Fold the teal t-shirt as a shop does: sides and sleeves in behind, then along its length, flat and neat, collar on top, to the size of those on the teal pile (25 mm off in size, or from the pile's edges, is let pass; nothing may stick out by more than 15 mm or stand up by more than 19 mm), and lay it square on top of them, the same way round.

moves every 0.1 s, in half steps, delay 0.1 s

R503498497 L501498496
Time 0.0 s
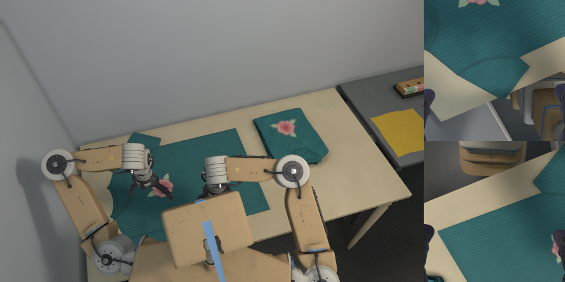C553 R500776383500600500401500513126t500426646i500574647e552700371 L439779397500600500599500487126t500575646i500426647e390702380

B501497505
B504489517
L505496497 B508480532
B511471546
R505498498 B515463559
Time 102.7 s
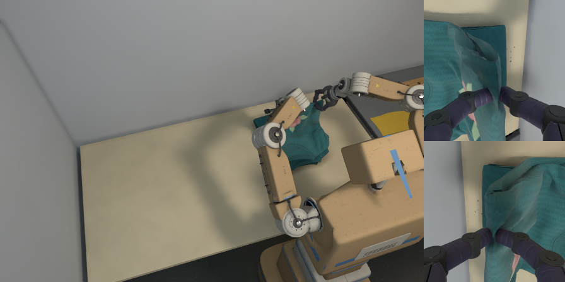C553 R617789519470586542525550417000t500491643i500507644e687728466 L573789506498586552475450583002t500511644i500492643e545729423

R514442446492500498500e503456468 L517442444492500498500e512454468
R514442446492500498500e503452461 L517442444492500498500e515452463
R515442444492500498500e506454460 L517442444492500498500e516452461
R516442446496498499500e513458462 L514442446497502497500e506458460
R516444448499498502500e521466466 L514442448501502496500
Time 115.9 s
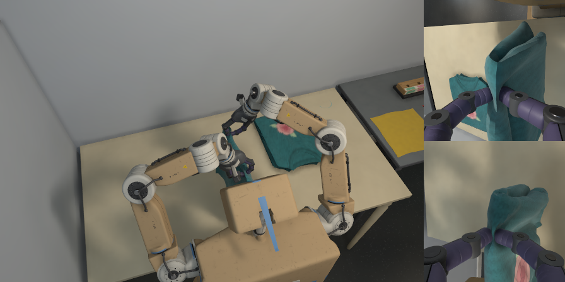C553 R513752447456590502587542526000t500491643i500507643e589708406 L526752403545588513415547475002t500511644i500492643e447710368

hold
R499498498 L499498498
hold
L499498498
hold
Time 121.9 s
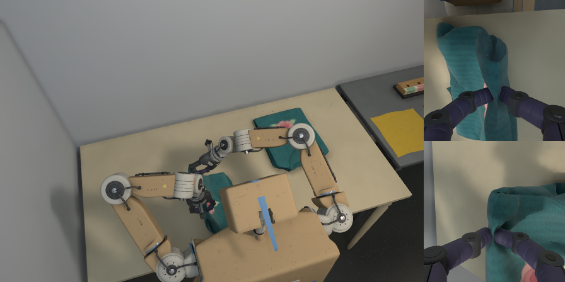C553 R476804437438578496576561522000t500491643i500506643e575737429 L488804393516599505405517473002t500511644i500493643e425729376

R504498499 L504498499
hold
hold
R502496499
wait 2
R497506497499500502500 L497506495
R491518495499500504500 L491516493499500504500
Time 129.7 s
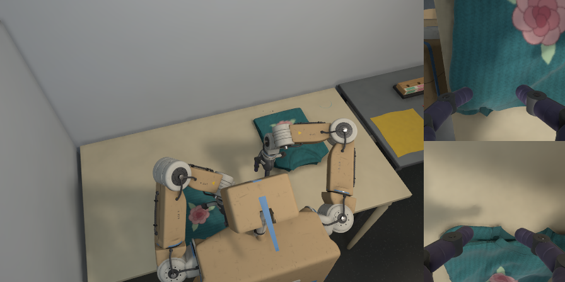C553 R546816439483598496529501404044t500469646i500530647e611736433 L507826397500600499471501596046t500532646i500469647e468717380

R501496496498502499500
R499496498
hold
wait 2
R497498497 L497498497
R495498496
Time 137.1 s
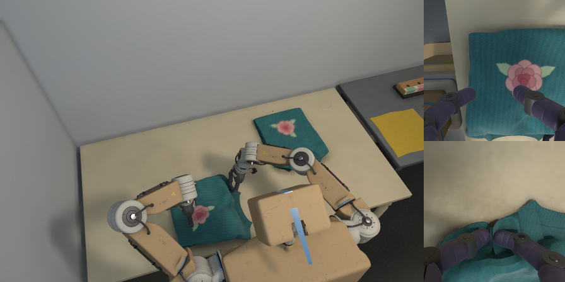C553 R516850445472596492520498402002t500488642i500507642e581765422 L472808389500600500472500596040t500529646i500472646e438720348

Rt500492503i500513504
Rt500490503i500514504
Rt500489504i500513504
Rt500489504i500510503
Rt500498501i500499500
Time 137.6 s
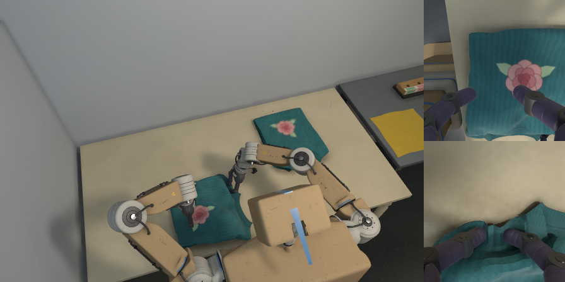C553 R516849445472596492520498402021t500482644i500519646e581765422 L472808389500600500472500596040t500529646i500472646e438720348

Rt500505499i500489497
Rt500511497i500480493
Rt500512496i500480492
Rt500511496i500483493
Rt500508498i500489496
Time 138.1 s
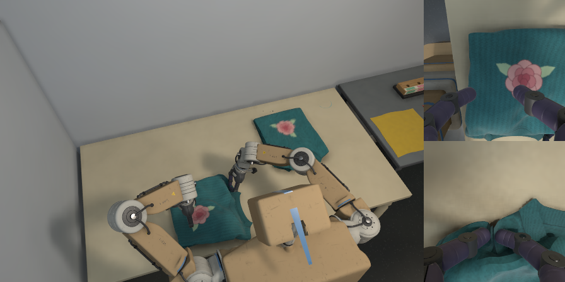C553 R516850445472596492520498402002t500488643i500507642e581765422 L472808389500600500472500596040t500529646i500472646e438720348

Rt500509497i500488495
Rt500515494i500480490
Rt500518491i500475486
Rt500522488i500470481
Rt500523488i500469480
Rt500524487
Ri500469479
hold
R504500495
R504490495
R502480494
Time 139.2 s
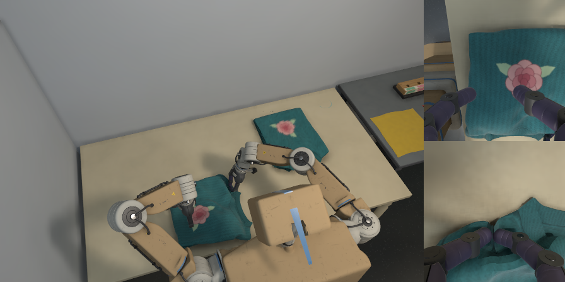C553 R516849445472596492520498402000t500490644i500506643e581764422 L472808389500600500472500596040t500529646i500472646e438720348

R499468496
R501458496
R501456496
R499456496
R500464494
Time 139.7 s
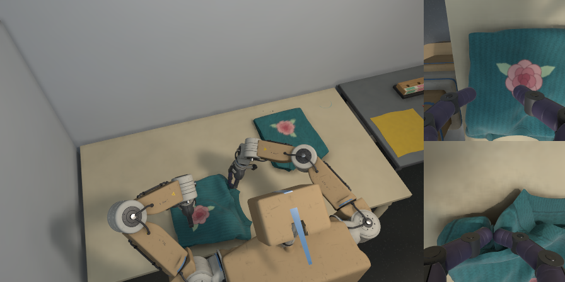C553 R515839444472596492520498402000t500490644i500506643e582758422 L472808389500600500472500596040t500529646i500472646e438720348

R502470494
R503484497
hold
hold
hold
R503486497
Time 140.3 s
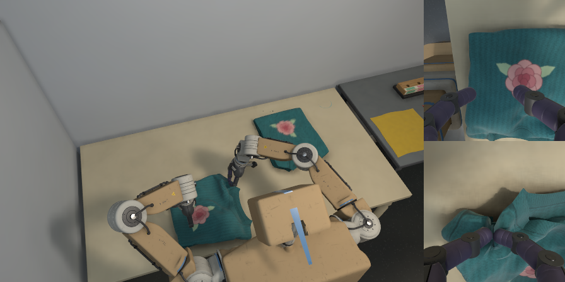C553 R515836444472596492520498402000t500490644i500506643e582756421 L472808389500600500472500596040t500529646i500472646e438720348

R503472497502500501500
R504466495504500501500
R505462495504498501500
R505458497504498501500
R505456495506498502500
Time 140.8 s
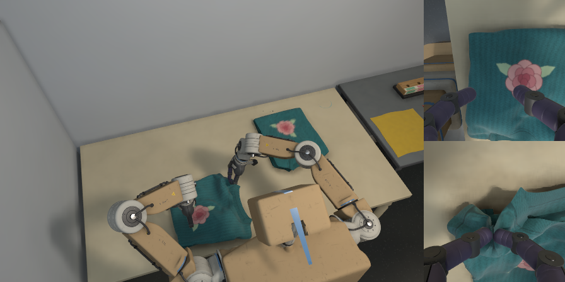C553 R515828444472596494521500402000t500490644i500506643e583750421 L472808389500600500472500596040t500529646i500472646e438720348

R505452495506498502500
R505448495506498502500
R506444493506498502500
R508442494506498502500
R508440494506498502500
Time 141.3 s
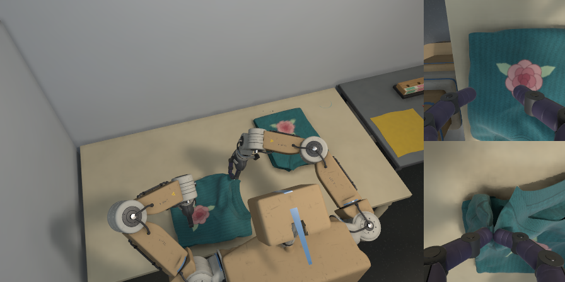C553 R515815443470595499523506403000t500490644i500506643e587741419 L472808389500600500472500596040t500529646i500472646e438720348

R510440495506498502500
R510436495506498502500
R510434495508498502500
R512432493508496502500
R517428492507496504500
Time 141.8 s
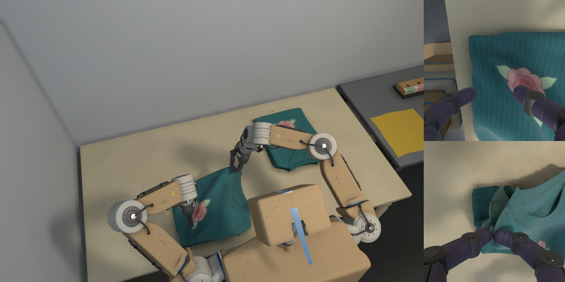C553 R517798442468595505524513404000t500490644i500506643e591731416 L472808389500600500472500596040t500529646i500472646e438720348

R521426493509498505500t500524486
R524422495509498505500e527456479
R531420494509498505500e532456476
R535422495509498505500e534460476
R539426495509498505500e535464479
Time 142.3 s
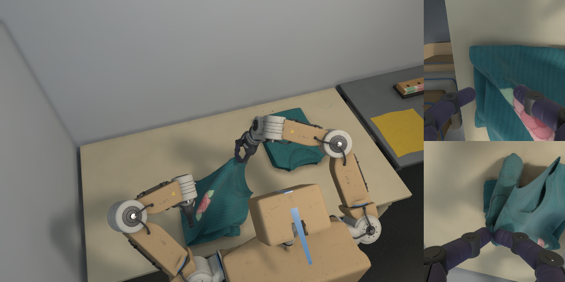C553 R523777441464592512526522406000t500490644i500506643e600720410 L472808389500600500472500596040t500529646i500472646e438721348

R540428497509498505500e537462473
R542434498507498504500e537466473
R544438498507498504500
R546446499509498505500
R546454501510498503500
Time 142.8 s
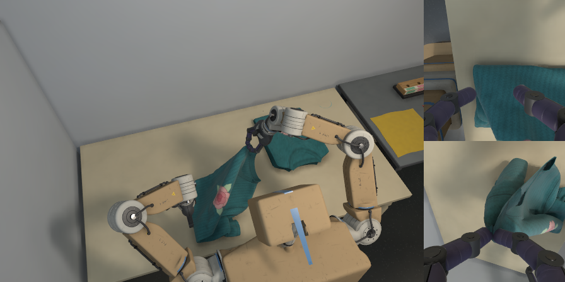C553 R533760441459589519526531409000t500490644i500506643e612711404 L472808389500600500472500596040t500529646i500472646e438721348

R546460501506498502500
R546466501503498503500
R551468504503500503500
R555472505503500503500
R557474506503500503500
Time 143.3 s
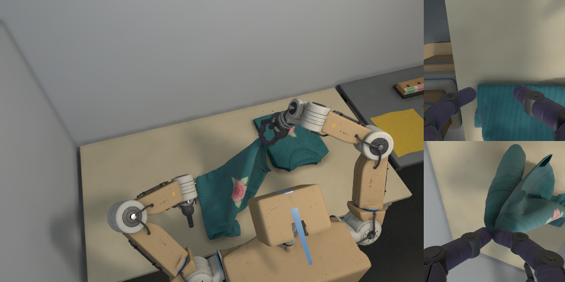C553 R546750442457587523526537411000t500490644i500506643e624709401 L472808389500600500472500596040t500529646i500472646e438721348

R556476508504500501500
R554480507504500501500
R552482507e538496484
R548484505502500501500e535496479
R548486505504498501500e534500485
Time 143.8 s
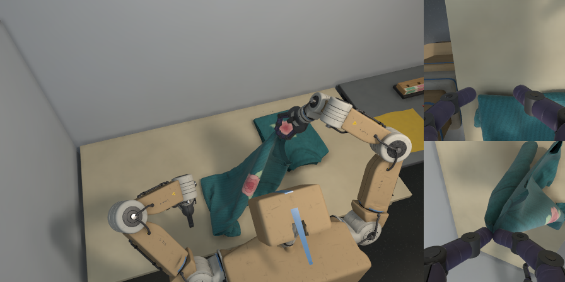C553 R560745445455586525525540412000t500490644i500506643e635708397 L472808389500600500472500596040t500529646i500472646e438720348

R544490506
R540490505502500501500
R536492504
R532494503502500501500
R518496501
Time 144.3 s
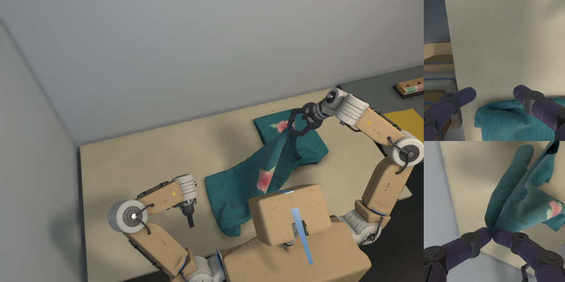C553 R571743447454584527526542413000t500490644i500506643e642709395 L472808389500600500472500596040t500529646i500472646e438720348

hold
hold
hold
hold
hold
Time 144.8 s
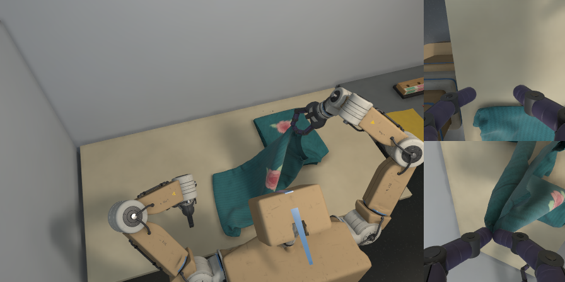C553 R572743448454584527526542413000t500490644i500506643e642709395 L472808389500600500472500596040t500529646i500472646e438720348

hold
R499498498
hold
hold
hold
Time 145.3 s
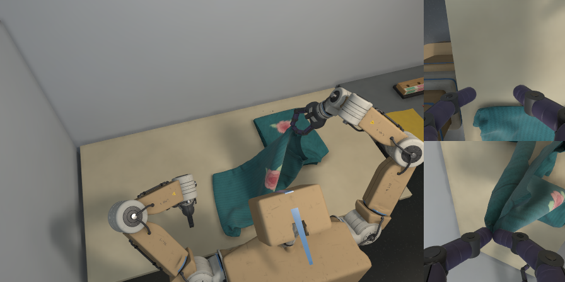C553 R572743448454584527526542413000t500490644i500506643e642709395 L472808389500600500472500596040t500529646i500472646e438720348

hold
hold
hold
hold
hold
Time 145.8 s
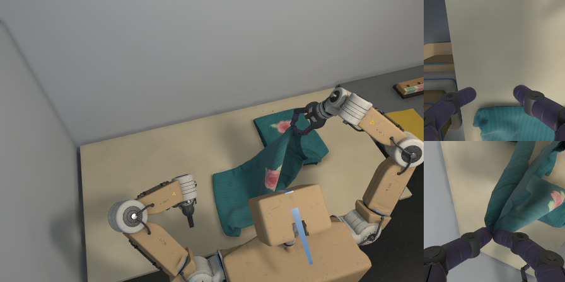C553 R572743448454584527526542413000t500490644i500506643e642709395 L472808389500600500472500596040t500529646i500472646e438720348

hold
hold
hold
hold
hold
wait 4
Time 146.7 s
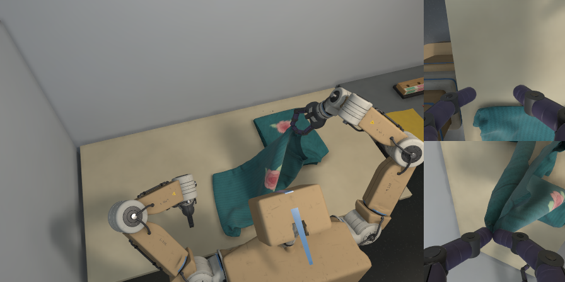C553 R572743448454584527526542413000t500490644i500506643e642709395 L472808389500600500472500596040t500529646i500472646e438720348

hold
R507498490
R514498481
R518498474
R521500469501502498500
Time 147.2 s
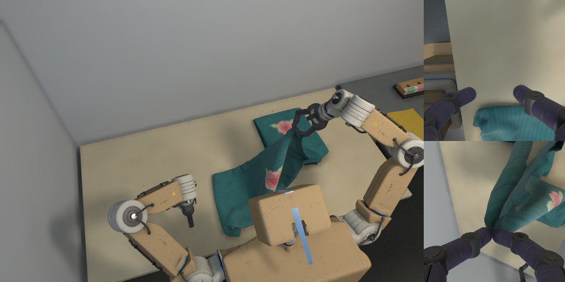C553 R574743445454584527526542413000t500490644i500506643e645710394 L472808389500600500472500596040t500529646i500472646e438720348

R524500465
R524500465
R524500467501500498500
R523500469
R518500472501500498500
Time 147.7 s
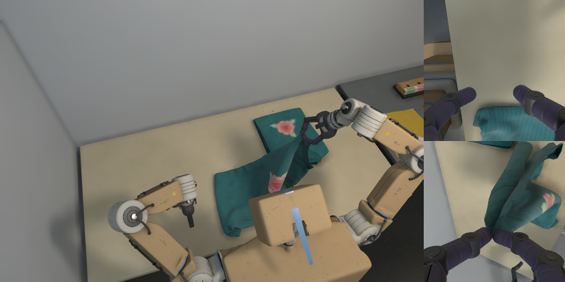C553 R581744436455585529525543413000t500490644i500506643e653712391 L472808389500600500472500596040t500529646i500472646e438720348

R515500477
R508498488499500498500
hold
hold
hold
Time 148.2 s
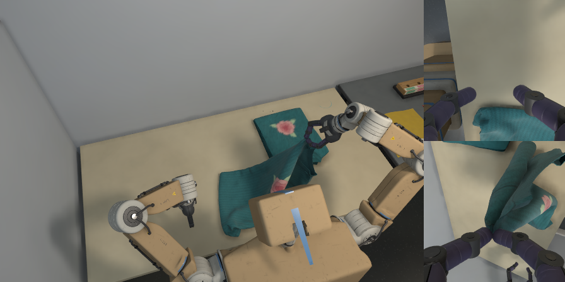C553 R583744434456585528526542413000t500490644i500506643e654712389 L472808389500600500472500596040t500529646i500472646e438720348

hold
B501497500
B505488500
B510476500
B515464500
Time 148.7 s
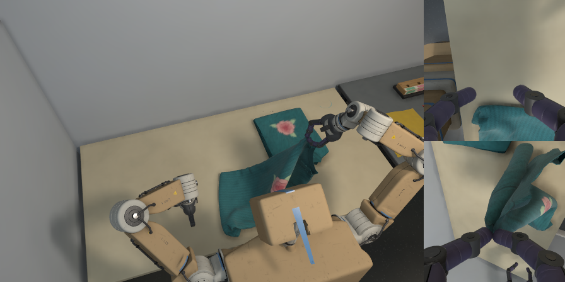C553 R586744437457586529526542413000t500490644i500506643e659712393 L476808392500600500472500596040t500529646i500472646e443720352

B519453501
B522448501
B522447500
B521448500
B519455501
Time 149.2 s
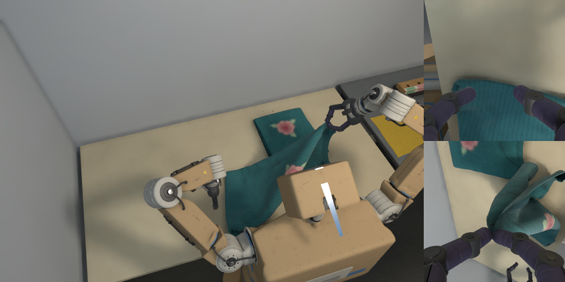C553 R610744456456585528526542413000t500490644i500506643e681712411 L500808411500600499471500596040t500529646i500472646e465721370

R498496493 B516463500
B510476500
B504490500
hold
hold
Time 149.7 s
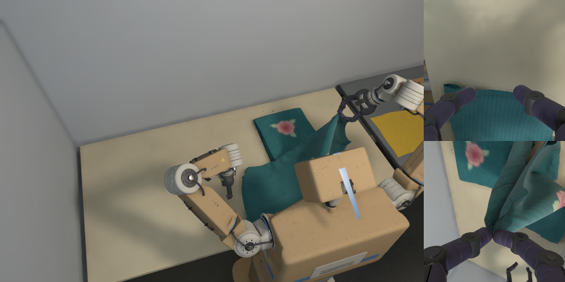C553 R619744463456585528526542413000t500490644i500506643e690711419 L508808418500600500471500596040t500529646i500472646e474721377

hold
hold
hold
hold
hold
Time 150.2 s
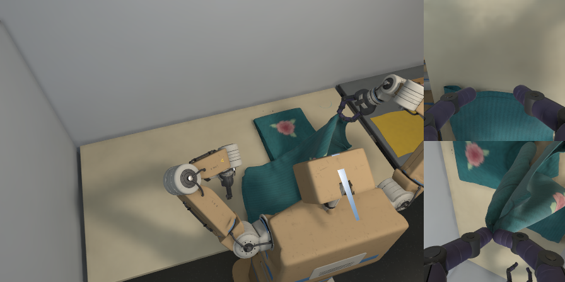C553 R619744463456585528526542413000t500490644i500506643e691712419 L509808418500600500471500596040t500529646i500472646e474720378

hold
hold
hold
hold
hold
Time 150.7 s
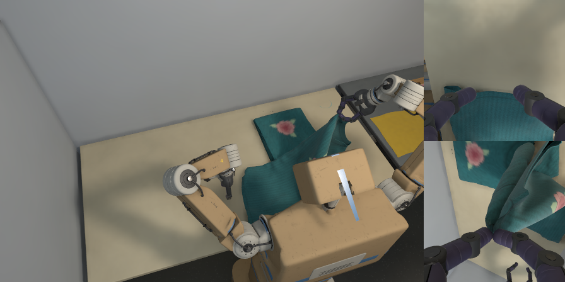C553 R619744463456585528526542413000t500490644i500506643e690712419 L508808418500600500471500596040t500529646i500472646e474720377

hold
hold
hold
hold
hold
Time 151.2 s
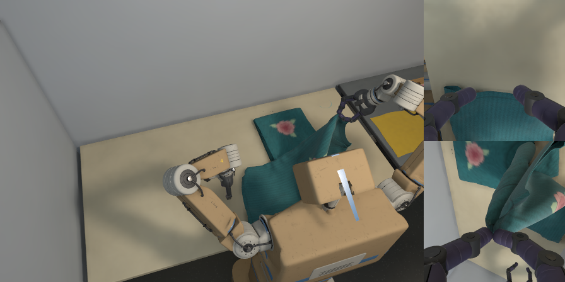C553 R619744463456585528526542413000t500490644i500506643e690712419 L508808418500600500471500596040t500529646i500472646e474720377

hold
hold
hold
hold
hold
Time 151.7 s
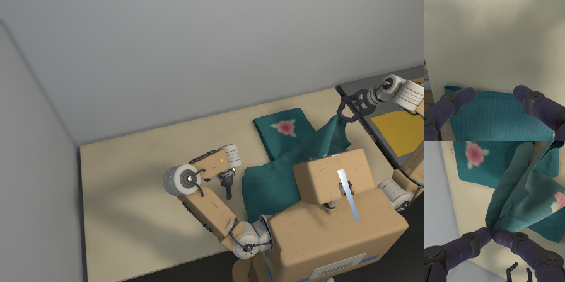C553 R619744463456585528526542413000t500490644i500506643e690712419 L508808418500600500471500596040t500529646i500472646e474720377

hold
hold
R496490499504500501500
R494480498508500502500
R490472499512500503500
R488468499513500504500
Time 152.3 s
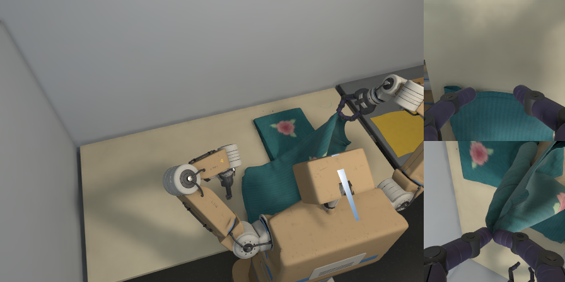C553 R617741463455583532525547415000t500490644i500506643e690711418 L509808418500600500471500596040t500529646i500472646e474720377

R485464500515500504500
R484458499517500505500
R482454499519500506500
R481454501521500506500
R481454501521500508500e491496502
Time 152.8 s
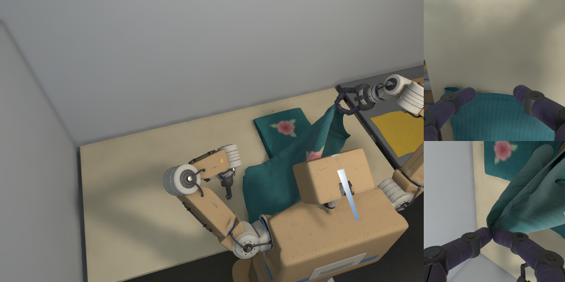C553 R612730464451575545523561424000t500490644i500506643e688708414 L508808418500600500471500596040t500529646i500472646e474720377

R481454501521500508500e488496505
R483456501519500506500e489494501
R483456501519500506500i500469479e490492497
R485460500517500505500e492496500
R488466499515500504500
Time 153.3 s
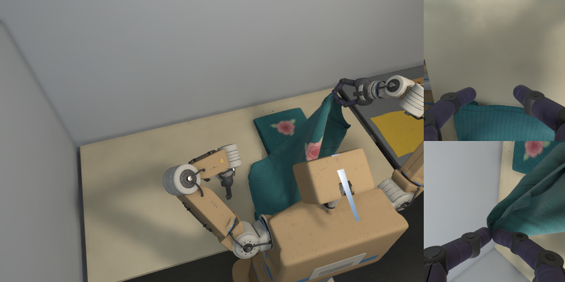C553 R608719466448563557519574436000t500490644i500505643e685707414 L508808418500600500471500596040t500529646i500472646e474720378

R490472499511500505500i500469479
R492478500509502505500
R496486499
R499492498504500501500
hold
